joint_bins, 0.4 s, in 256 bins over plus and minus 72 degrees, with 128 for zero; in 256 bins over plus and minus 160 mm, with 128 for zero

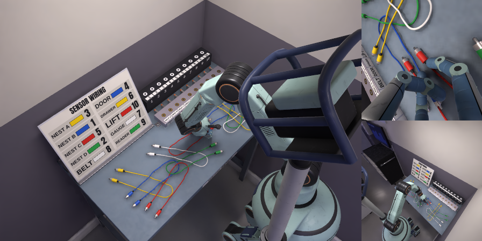R joints -16 37 114 -57 51 -28, 416 -39 26, 1 -64 -77, -3 77 -64, 26, tips 0 28 103, 15 9 147, -15 9 147. Torso joints 287. Base. Camera -89 673 1240, 41 -43 -80, -72 -70 0

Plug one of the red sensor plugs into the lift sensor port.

129 130 128 126 127 129 46 128 128 128 128 128 128 128 128 128 128 128 128 128
